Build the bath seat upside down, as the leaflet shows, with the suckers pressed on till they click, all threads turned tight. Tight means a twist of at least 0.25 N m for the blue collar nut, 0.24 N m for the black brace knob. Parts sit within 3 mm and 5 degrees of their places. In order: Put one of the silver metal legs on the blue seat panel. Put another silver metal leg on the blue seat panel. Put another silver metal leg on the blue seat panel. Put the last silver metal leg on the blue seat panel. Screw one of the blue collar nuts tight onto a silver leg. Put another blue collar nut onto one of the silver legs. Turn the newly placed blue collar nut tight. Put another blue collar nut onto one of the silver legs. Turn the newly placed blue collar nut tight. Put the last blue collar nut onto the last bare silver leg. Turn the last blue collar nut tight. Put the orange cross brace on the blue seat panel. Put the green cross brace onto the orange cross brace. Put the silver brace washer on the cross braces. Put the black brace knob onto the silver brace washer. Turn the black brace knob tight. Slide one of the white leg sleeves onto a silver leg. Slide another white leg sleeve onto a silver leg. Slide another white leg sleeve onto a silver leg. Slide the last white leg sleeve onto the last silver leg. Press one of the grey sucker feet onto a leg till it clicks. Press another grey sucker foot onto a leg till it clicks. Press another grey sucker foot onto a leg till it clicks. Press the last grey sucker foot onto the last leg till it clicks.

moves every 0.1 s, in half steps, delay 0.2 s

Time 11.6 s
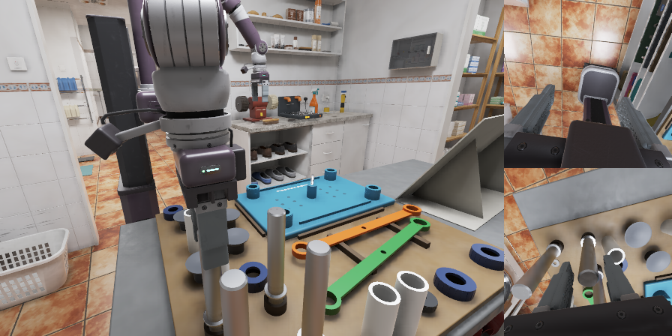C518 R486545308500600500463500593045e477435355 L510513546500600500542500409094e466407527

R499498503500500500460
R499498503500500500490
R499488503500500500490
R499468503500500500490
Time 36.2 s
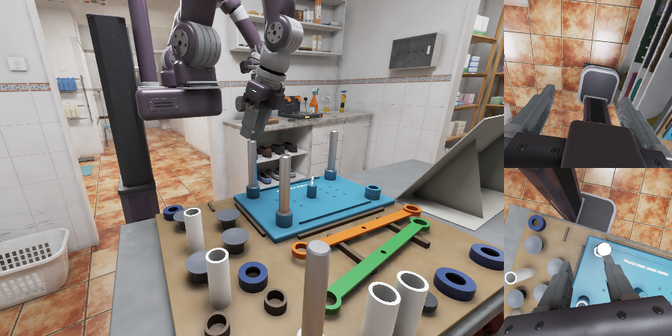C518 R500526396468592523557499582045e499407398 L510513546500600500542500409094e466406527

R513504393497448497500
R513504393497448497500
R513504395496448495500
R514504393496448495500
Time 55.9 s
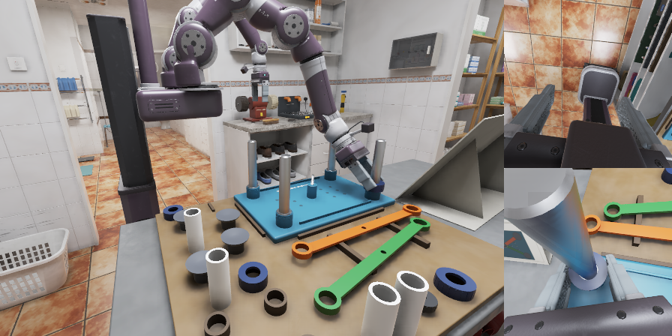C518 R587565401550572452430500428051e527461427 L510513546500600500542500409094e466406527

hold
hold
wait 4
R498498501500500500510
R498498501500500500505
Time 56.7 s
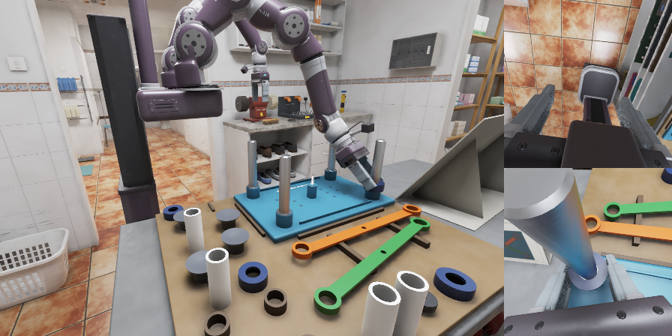C518 R587565401550572452430500428051e527461427 L510513546500600500542500409094e466406527

hold
R493502498500498500500
R487506494500494500500
R492508490500492500500
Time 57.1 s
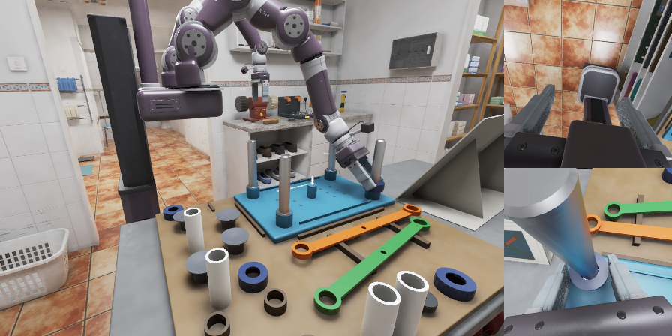C518 R587565401550572452430500428056e527461427 L511513546500600500542500409094e466406527

R505504485500490500500
R512504481501492502500
R515502477501492502500
R516500490500492500500
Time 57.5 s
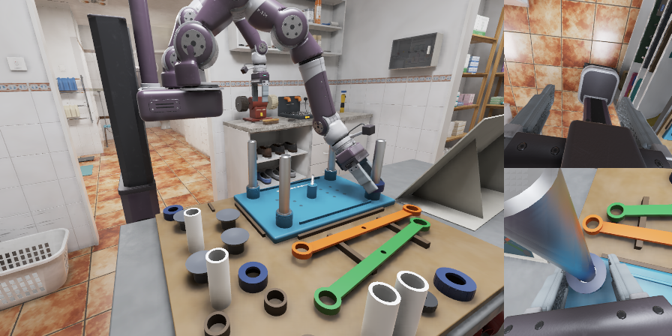C518 R588566399553572455435500424057e526462425 L510513547500600500542500409094e466406527

R514500503500494500500
R504500516500492500500
R485498524500492500500
R474498528500492500500
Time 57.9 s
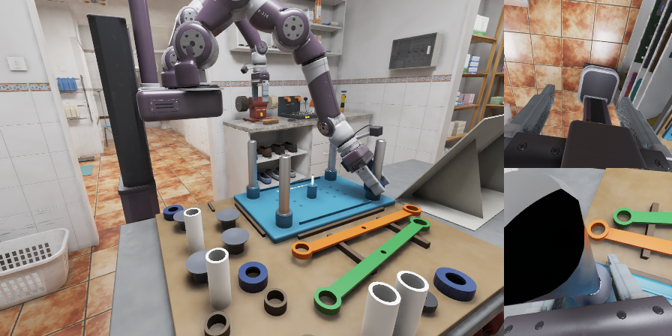C518 R591567398555572458439500421057e526463423 L510513546500600500542500409094e466406527

R469498526499492498500
R471498515500490500500
R479498495500490500500
R494498483502492499500
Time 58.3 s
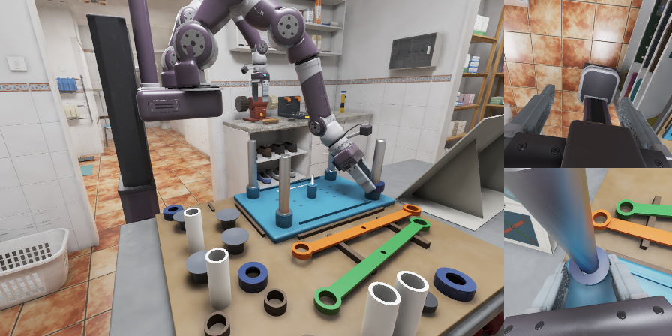C518 R585567403558572461445500417057e523462425 L511513546500600500542500409094e466406527

R513498478502492499500
R528498477500494500500
R530498478500494500500
R524498489500494500500
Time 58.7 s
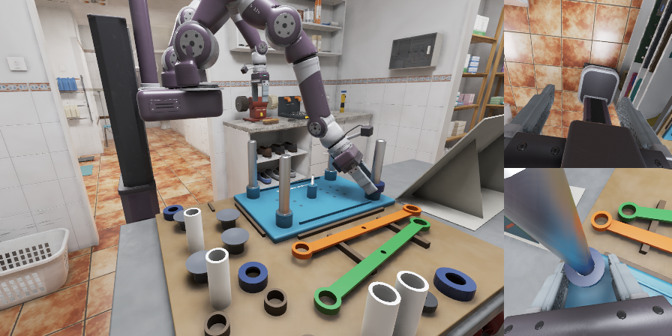C518 R586567401560572466450500413057e521462422 L510513547500600500542500409094e466406527

R517496507499498498500
R502496516
R482498519
R470498522
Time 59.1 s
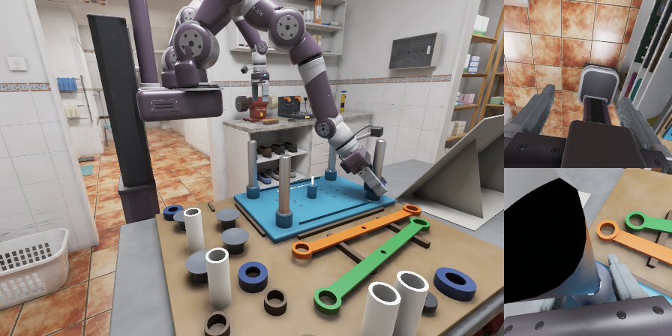C518 R591567399561572468453500412057e523463420 L510513546500600500542500409094e466406527

R468498522
R471498513
R478498493
R496498482
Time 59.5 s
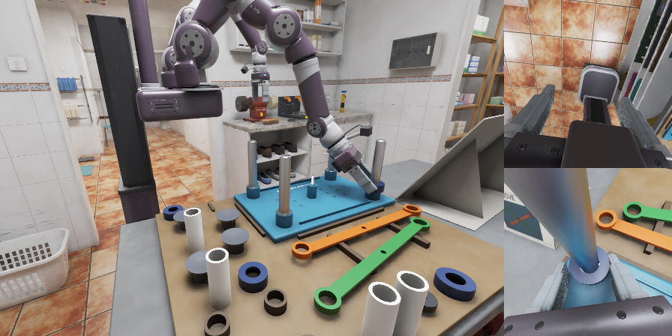C518 R585567403561572467453500412057e521462422 L511513546500600500542500409094e466406527

R516498479
R528498477
R530498478
R526498489
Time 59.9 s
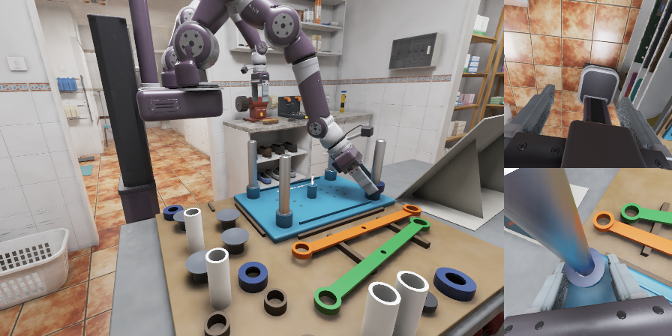C518 R587567400561572468454500411057e520462421 L510513547500600500542500409094e466406527

R515496507
R500496517
R482498519
R470498522
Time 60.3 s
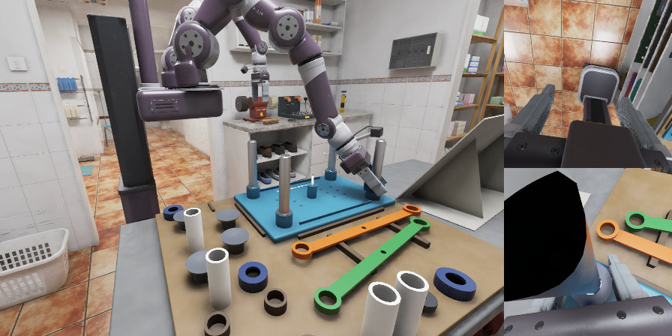C518 R591567399561572468453500412057e523463420 L511513546500600500542500409094e466406527

R465498521
R470498511
R480498492
R496498482
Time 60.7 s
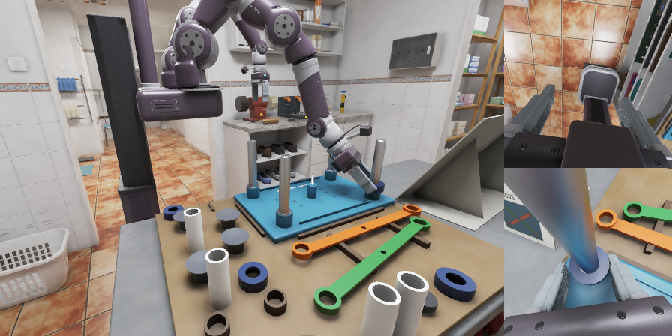C518 R585567403561572467453500412056e521462422 L511513546500600500542500409094e466406527

R516498479
R528498477
R530498478
R526498489
